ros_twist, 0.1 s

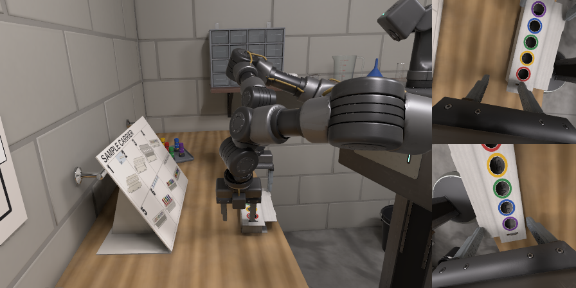R 429 -199 55, 0 0 -100, 95 -32 0, 92. L 535 -52 57, -11 -30 -95, -95 32 1, 62. Camera 767 584 483, -25 -92 -31, -96 27 -3

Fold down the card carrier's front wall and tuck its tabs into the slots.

right_twist: {linear: {x: 0.005, y: 0.000, z: -0.054}, angular: {x: 0.00, y: 0.00, z: 0.00}}
right_gripper: {position: 0.093}
left_twist: {linear: {x: 0.000, y: 0.000, z: 0.000}, angular: {x: 0.00, y: 0.00, z: 0.00}}
left_gripper: {position: 0.063}
